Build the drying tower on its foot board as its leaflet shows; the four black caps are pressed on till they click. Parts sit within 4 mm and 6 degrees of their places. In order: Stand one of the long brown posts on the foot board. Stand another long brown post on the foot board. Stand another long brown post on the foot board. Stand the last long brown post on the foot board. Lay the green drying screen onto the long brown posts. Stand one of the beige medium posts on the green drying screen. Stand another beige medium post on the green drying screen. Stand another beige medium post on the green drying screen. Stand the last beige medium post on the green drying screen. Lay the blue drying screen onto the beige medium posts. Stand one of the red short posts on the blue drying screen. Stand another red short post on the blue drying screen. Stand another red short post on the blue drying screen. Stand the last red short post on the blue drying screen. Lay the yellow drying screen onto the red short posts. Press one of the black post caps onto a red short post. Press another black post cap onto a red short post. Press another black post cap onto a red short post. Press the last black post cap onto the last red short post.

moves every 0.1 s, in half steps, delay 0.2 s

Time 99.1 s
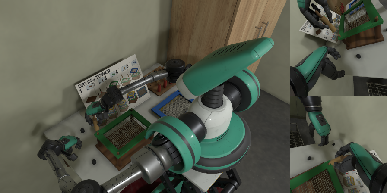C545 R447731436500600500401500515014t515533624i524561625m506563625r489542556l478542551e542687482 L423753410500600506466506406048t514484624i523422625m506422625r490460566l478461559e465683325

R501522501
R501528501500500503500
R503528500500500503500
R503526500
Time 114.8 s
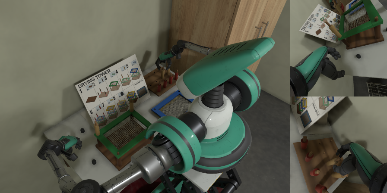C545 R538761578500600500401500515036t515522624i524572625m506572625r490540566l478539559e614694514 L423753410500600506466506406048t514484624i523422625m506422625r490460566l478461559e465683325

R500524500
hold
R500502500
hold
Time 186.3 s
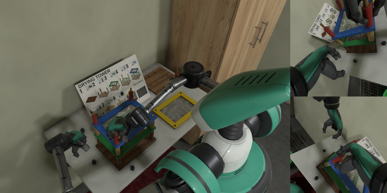C545 R475723408499600502408498540014t515533623i524560625m506562625r490543556l478542551e558674461 L434735403500600500482500402046t515484624i524423625m506423625r490460565l479461559e467690307

hold
Rt500506498i499497499m500496498
R500500500t500499500i500499500m500499500
Ri500501500m500501500
Rt500499500i500502500m500502500
R501500499t500499500i500503500m500503500
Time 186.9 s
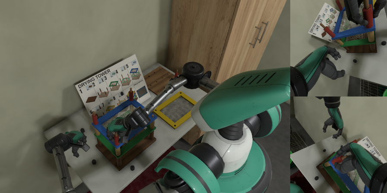C545 R475723408498600502408498540016t515531623i524561625m506563625r490543556l478542551e558675460 L434735403500600500482500402046t515484624i524423625m506423625r490460565l479461559e467690307

R501496499t500498500i500503500m500503500
R500480500t500492500i500508500m500507500r500499504l500499503
R501460501i500508500r500499503
R503434503r500498506l501498506
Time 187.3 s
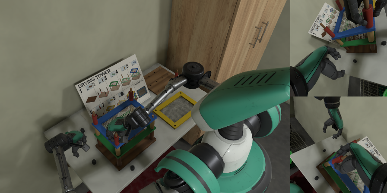C545 R475723408498600502408498540020t515530623i524563625m506565625r490543556l478542551e558675460 L434735403500600500482500402046t515484624i524423625m506423625r490460565l479461559e467690307

R506418508500502500500t500498500m500502500r500499504
R522436539500508500500t500499501r500500504l500500503e526464521
R540472572500512500500r500500503l500500502e552476541
R552504591500516500500e569496555
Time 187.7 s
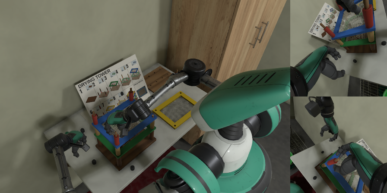C545 R476710409498600501409498541035t515522623i524571625m506572625r490541562l479539557e559670461 L434735403500600500482500402046t515484624i524423625m506423625r490460565l479461559e467690307

R556520596500518500500r500500502
R557530598499518499500l501500501
R554526598500518500500r500500501
R554528595501518499500
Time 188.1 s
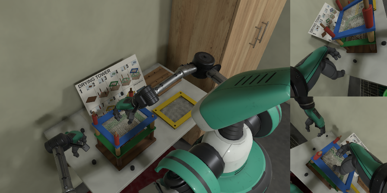C545 R485708426498600502413497550036t515522624i524572625m506572625r490541565l478539559e571669471 L434735403500600500482500402046t515484624i524423625m506423625r490460565l479461559e467690307

R554528595500518497500e576510529
R556528596499518499500e580506524
R556528596500518500500e580506519
R556528596500518500500e577508513
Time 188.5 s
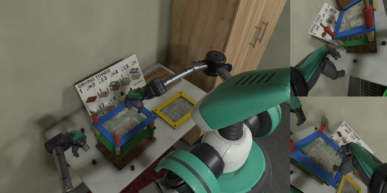C545 R495713447499600502421498561036t515522624i524572625m506572625r490541566l479539559e587673480 L434735403500600500482500402046t515484624i524423625m506423625r490460565l479461559e467690307

R554528595500518500500e575508509
R554530595501518499500e571510505
R553526597500518500500e569506501
R554526598500518500500
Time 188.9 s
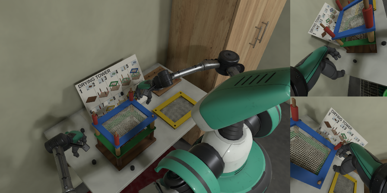C545 R506719468499600501429498571036t515522624i524572625m506572625r490541566l479539559e604675484 L434735403500600500482500402046t515484624i524423625m506423625r490460565l479461559e467690307

R556528596500518500500
R556528596500518500500
R554528595500518500500
R553528597500518500500
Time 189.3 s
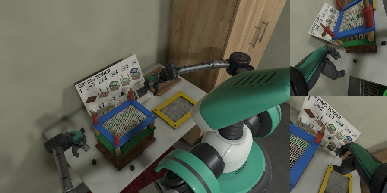C545 R517724489499600501439499579036t515522624i524572625m506572625r490541566l479539559e617677484 L434735403500600500482500402046t515484624i524423625m506423625r490460565l479461559e467690307

R553526597500518500500e534498493
R556526596500518500500e531496493
R556526596500518500500e521498495
R556530596500518500500
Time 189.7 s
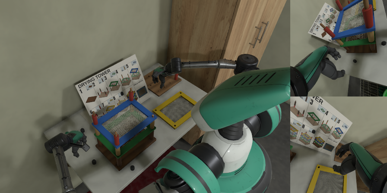C545 R527730509499600501450499586036t515522624i524572625m506572625r490541566l479539559e626679483 L434735403500600500482500402046t515484624i524423625m506423625r490460565l479461559e467690307

R554528598500520500500
R554528598501520499500
R554526595503518500500
R554528595501518501500
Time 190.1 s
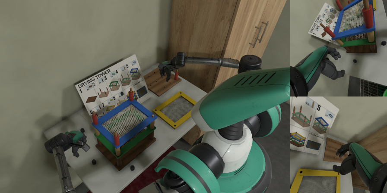C545 R538735530500600500462500592036t515522624i524572625m506572625r490541566l479539559e630679482 L434735403500600500482500402046t515484624i524423625m506423625r490460565l479461559e467690307

R556528596500518500500
R554528598500518500500e476502505
R553526597503518500500e465502509
R550528594503518500500
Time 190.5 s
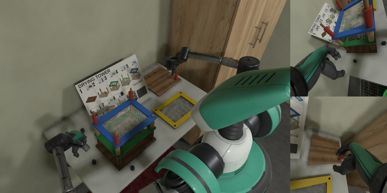C545 R549741551500600500474500597036t515522624i524572625m506572625r490541566l479539559e628682482 L434735403500600500482500402046t515484624i524423625m506423625r490460565l479461559e467690307

R545532581500516500500
R531540558501510501500
R517542535503506500500
R505530515
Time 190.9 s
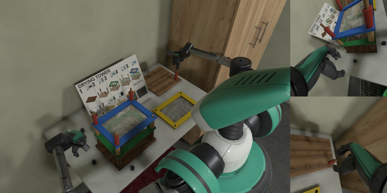C545 R559747570500600499486501599036t515522624i524572625m506572625r490541566l479539559e619684483 L434735403500600500482500402046t515484624i524423625m506423625r490460565l479461559e467690307

hold
hold
hold
R501516499
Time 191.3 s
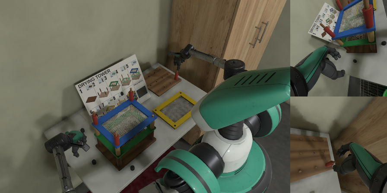C545 R561752575500600500489500599036t515522624i524572625m506572625r490541566l479539559e614687483 L434735403500600500482500402046t515484624i524423625m506423625r490460565l479461559e467690307

R503534497
R503550497
R501556499
R499560499
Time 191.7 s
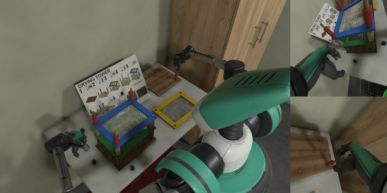C545 R561754575500600500489500599036t515522624i524572625m506572625r490541566l479539559e613688483 L434735403500600500482500402046t515484624i524423625m506423625r490460565l479461559e467690307

R500556500
R499550501
R500542500
R500524500
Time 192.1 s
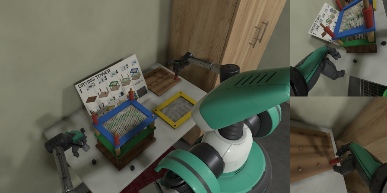C545 R562767574500600500489500599036t515522624i524572625m506572625r490541566l479539559e609693482 L434735403500600500482500402046t515484624i524423625m506423625r490460565l479461559e467690307

hold
hold
hold
Rt500506500i500496500m500495500
Rt500512500i500490500m500489500
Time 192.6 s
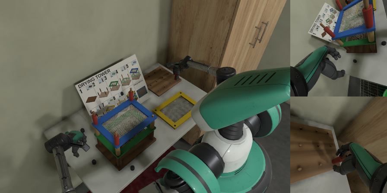C545 R562772574500600500488500599036t515522624i524572625m506572625r490541566l479539559e606696481 L434735403500600500482500402046t515484624i524423625m506423625r490460565l479461559e467690307

Rt500511500i500490500m500488500
Rt500505500i500496500m500495500
Rt500499500i500496501m500501500
Rt501506498i499499500m500497499
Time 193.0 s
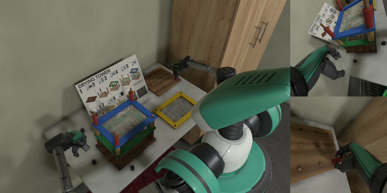C545 R562772574500600500488500599017t515531625i524562625m506563626r490541566l479539559e606696481 L434735403500600500482500402046t515484624i524423625m506423625r490460565l479461559e467690307

Rt501512496i499496498m500493497r500500497l500500498
hold
R499492499r500500497l501500497
R497470497i499496499r500500497
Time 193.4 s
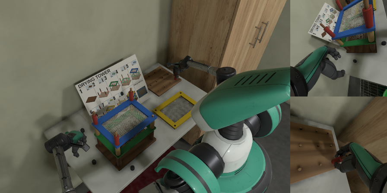C545 R562772574500600500488500599015t515532624i524562625m506563625r490541564l479539558e606696481 L434735403500600500482500402046t515484624i524423625m506423625r490460565l479461559e467690307

R492450482500496500500l501501498e553460510
R482440454500492500500t500510497r500500497l500500498
R474442428500488500500l500500498
R466448410499484501500t500512497i499495499m499493498r500501497l500500498
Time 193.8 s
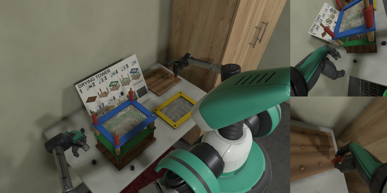C545 R560764572500600501487499599015t515533624i523562625m506563625r490541561l479540555e611692482 L434735403500600500482500402046t515484624i524423625m506423625r490460565l479461559e467690307

R461454400497482500500t500513496i499494498m499492497l500501498
R460458399497482500500t501514496r500501498l500501498
R458458400499480499500r500501498
R460458399499480499500l500501499e535476491
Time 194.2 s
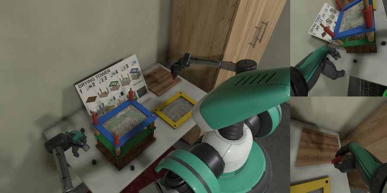C545 R555755556500600501478499597014t515533624i523562625m506562625r490541558l479540553e627685482 L434735403500600500482500402046t515484624i524423625m506423625r490460565l479461559e467690307

R460456399497480500500
R460458399497482500500
R458458400499482499500
R458458400499482499500t500514496r499501499
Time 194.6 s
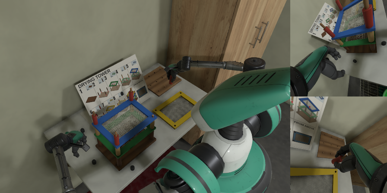C545 R546744532500600501463499593014t515533624i523562625m506562625r490542556l478541551e635681480 L434735403500600500482500402046t515484624i524423625m506423625r490460565l479461559e467690307

R460458399497480500500
R460458399497480500500
R460458399499482499500e486486506
R457456399499482499500e474480511
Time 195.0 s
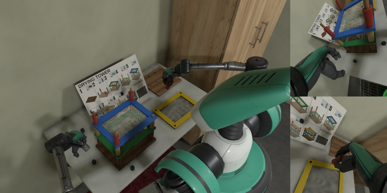C545 R539735511500600501451499587014t515533624i523562625m506562625r490543556l478542551e637680480 L434735403500600500482500402046t515484624i524423625m506423625r490460565l479461559e467690307

R458456400499480499500
R458460400499480499500
R458456400500482500500t499514495
R461458400499482499500
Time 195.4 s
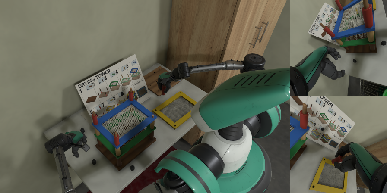C545 R531725490500600501440500580014t515533624i523562625m506562625r489543556l478542551e632677481 L434735403500600500482500402046t515484624i524423625m506423625r490460565l479461559e467691307

R461458400499482499500
R460460401499482499500
R460460404500482500500e431474508
R463464407500482500500e429474503
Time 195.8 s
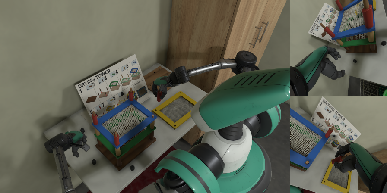C545 R524716469500600501431500572014t514533624i523561625m505563625r489543556l478542551e622675484 L434735403500600500482500402046t515484624i524423625m506423625r490460565l479461559e467691307

R468480422500484500500e438480500
R479510446497490500500
R489524471497494500500
Rt499509497i500497499m501494497l500500499
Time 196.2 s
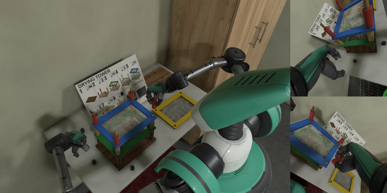C545 R517710451500600501423499563014t514533624i523561625m505563625r489543556l478542551e608671484 L434735403500600500482500402046t515484624i524423625m506423625r490460565l479461559e467690307

hold
hold
hold
R500514500
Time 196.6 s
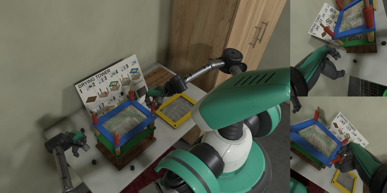C545 R516712448500600500422500562015t514532624i524561625m507563625r489543556l478542551e605672484 L434735403500600500482500402046t515484624i524423625m506423625r490460565l479461559e467690307

R501528501
R501534501
R500530503
R500526500
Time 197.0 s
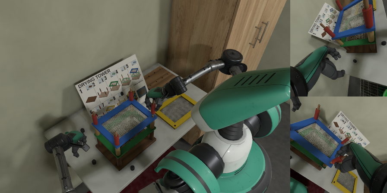C545 R516716448500600500422500562015t514532624i524561625m507563625r489543556l478542550e605673484 L434735403500600500482500402046t515484624i524423625m506423625r490460565l479461559e467690307

R500524500
R500524500
R500522500
R500514500t501509498i499498500m499493498
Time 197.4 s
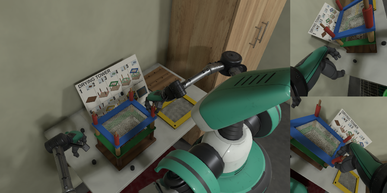C545 R516721448500600500421500562015t514532624i524561625m507563625r489543556l478542550e605676484 L434735403500600500482500402046t515484624i524423625m506423625r490460565l479461559e467690307

R500506500
hold
hold
Rt500507498m500495498 L517494510500498500500t500501500i500499500m500499500
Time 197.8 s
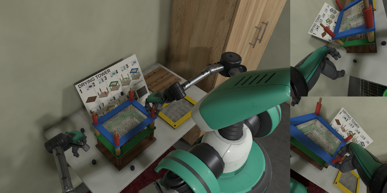C545 R516723448500600500422500562015t514532624i524561625m506563625r489543556l478542550e605677484 L434735403500600500482500402046t515484624i524423625m506423625r490460565l479461559e467690307

R501502501t500503500i500499500m500498500 L538482521500494500500
R501500501t500499500i500501500m500501500 L560470533500490500500
Rt500499500i500502500m500502500 L571462540501488501500
R500500500t500498500i500502500m500502500 L583458546501488501500
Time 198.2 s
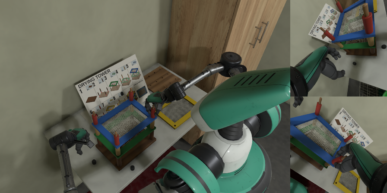C545 R516723449500600500422500562016t514531625i524562625m506563626r489543556l478542550e606677484 L439732406500600500485500401048t515484624i524422625m506422625r490460565l479461559e467690307

R500498500t500498500i500503500m500502500 L587456550501486499500e491492524
R500482500t500494500i500506500m500505500r500499501l500499501 L590456550501486499500
R501466501t501489500i500511500m500510500r500499502l501497503 L590456550503486500500
R509452514500502500500t501489500i500511500m500511500r500498506l500499504 L592460551503486500500
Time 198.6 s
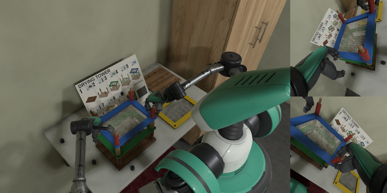C545 R516722449500600500422500562022t514529625i524565625m506566626r489543556l478542550e606677484 L456723417500600500495500400048t515485624i524422625m506422625r490460565l479461559e466689309

R517450532r500499504l501499503 L593462552503486500500
R530486557500504500500t500496500l501500505e558484499 L595468554500486500500
R540530575499504499500r500500502e575508495 L596472555500484500500
R546556583499504499500l501500504e582518490 L598474556503484500500
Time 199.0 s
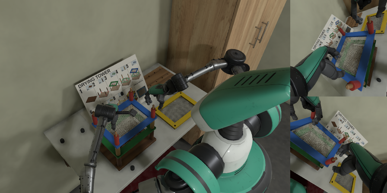C545 R518712453500600500422500563044t515518625i524577625m506577626r490541561l478539555e609673484 L474715428499600502505502400048t515485624i524422625m506422625r490460565l479461559e463690320

R545560584499504499500r500500502 L597476553503484500500e505492596
R544558583500504500500r500500502 L596476552503486500500
R543558580500506500500r500500502 L596478552500486500500
R544558583500506500500r500500502 L597484553500484500500
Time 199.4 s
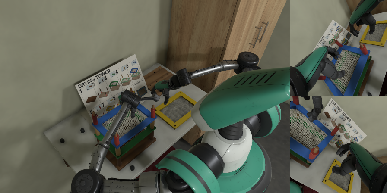C545 R527723471501600499424502565046t515516625i524577625m506578626r490541563l479539559e625676483 L494709440499600502516502401048t515485624i524422625m506422625r490460565l479461559e462691340

R545558584499504499500 L596492555503484500500
R545560584499504499500 L593514552503486500500
R544558583500506500500 L589536548503486500500e549496583
R544558583500506500500 L579562544501488501500
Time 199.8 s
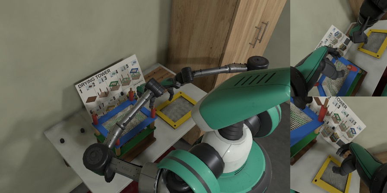C545 R536735488502600498426503568046t515516625i524577625m506578626r490541565l479539559e637679480 L513706453499600503527503404048t515485624i524422625m506422625r490460565l479461559e468688362

R544558583500504500500 L568578538501490501500
R545558581500504500500 L564588534501490499500
R544558583500506500500 L560592533501490499500
R544558583500506500500e500500500 L560592533503492500500
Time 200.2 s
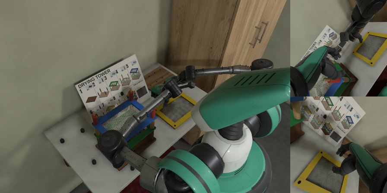C545 R543745504503600497428504570046t515516625i524577625m506578626r490541565l479539559e643681477 L528717461498600503534503406048t515485624i524422625m506422625r490460565l479461559e477691377

R542558582500504500500 L561592534503492500500
R540556577500504500500 L561592534503490500500e561528534
R537558566500504500500 L560592533503490500500e565528532
R525554547500504500500 L560592533503490500500e569528528
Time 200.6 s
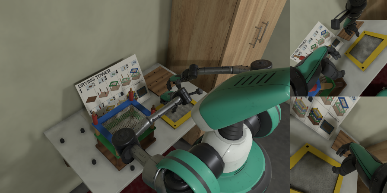C545 R552759524503600496431505572046t515516625i524577625m506578626r490541565l479539559e643682477 L542737470498600503542504409048t515485624i524422625m506422625r490460565l479461559e488699386

R513548525 L560592533500492500500
R503530508 L555588531500492500500e579540515
R501512501 L548584525503492500500e578548503
L533574517e561546493
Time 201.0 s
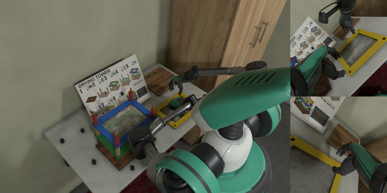C545 R557769532504600495432506573046t515516625i524577625m506578626r490541565l479539559e639685478 L554756478497600503548504412048t515485624i524422625m506422625r490460565l479461559e503705393

L517558508e540536488
L504536501e518522492
L500516500
L497506500
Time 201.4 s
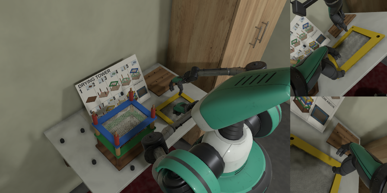C545 R557769532503600496432505573046t515516625i524577625m506578626r490541565l479539559e639685478 L560768481497600504551505414048t515485624i524422625m506422625r490460565l479461559e517714393

hold
hold
Le496488507
Le491476513
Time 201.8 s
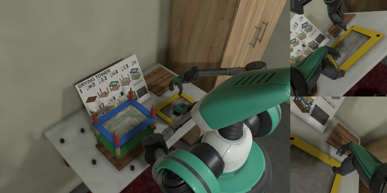C545 R557769532504600496432505573046t515516625i524577625m506578626r490541565l479539559e639685478 L560770481497600505551505414048t515485624i524422625m506422625r490460565l479461559e517715392

R500504500 L500504500e491472516
R501516499 L500520500499498499500e502494504
R503528497 L500538500e514518494
R504538498 L501548499e515518492
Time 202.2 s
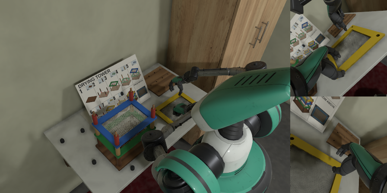C545 R557770532503600496432505573046t515516625i524577625m506578626r490541565l479539559e639685478 L560770481497600505551506414048t515485624i524422625m506422625r490460565l479461559e516712394

R503542500 L503546500e511508497
R500540500 L501528501
R500532500 L500512500
R500520500
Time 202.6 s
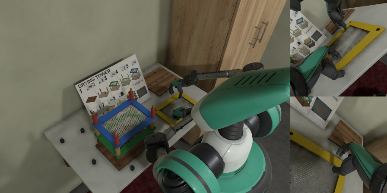C545 R558777532504600496432506573046t515516625i524577625m506578626r490541565l479539559e637687479 L560779481497600504551505414048t515485624i524422625m506422625r490460565l479461559e519715393

hold
hold
Rt500503500i500498500m500498500 Lt500498500i500502500m500502500
Rt500508500i500493500m500492500 Lt500493500i500508500m500508500
Rt500512500i500488500m500488500 Lt500489500i500511500m500512500
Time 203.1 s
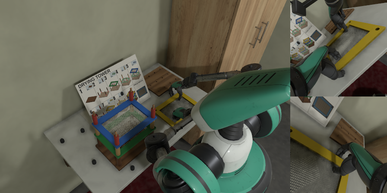C545 R558780532503600496432505573046t515516625i524577625m506577625r490541565l479539559e636689479 L560779481498600504551505414047t515484624i524422625m506422625r490460565l479461559e520715393

Rt500513499i500488500m500488500 Lt501489500i500511500m500512500
Rt500503499i500501500m500500499 Lt500489500i500505500m500505500
Rt501506498i499500499m500499498r500500499l500500498 Lt500501500i500501500m500502500
Rt502513496i499496498m500496497r500500497 L497508500t501494499i500503499m500501499
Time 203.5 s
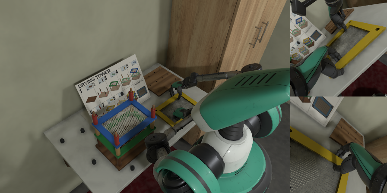C545 R558780532503600496432505573028t515525625i524568626m506568626r490541565l479539559e636689479 L560779481498600504551505414030t515477624i524432625m506433625r490460565l479461559e520715393

Rt502515496i499494498m500494498l501500497 Lt501488497i499507498m500505498r500500497l501499498
Rt501516496i499491498m500491498r500500497 Lt502482495i499509497m500507497
Rr500500497l501501497 Lr500500497l501500497
R499502501 L497504500t502482495i499511497m500508497r500500497l500500498
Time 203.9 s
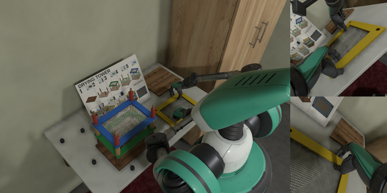C545 R558780532504600496432506573026t515527623i523568625m506568624r490541563l479539557e636689479 L560779481498600504551505414028t515476624i524432625m506435625r490460565l479461558e520715393

R499490501r500501497l500500498 L497494500l500500498e494502497
R500476500l500500498 L499478501r500500497l500500498e495508493
R500466500 L501466501e497510492
R500466497t501517495r500501497l500501498 L500466500i498510498r499499497l500499498e497510492
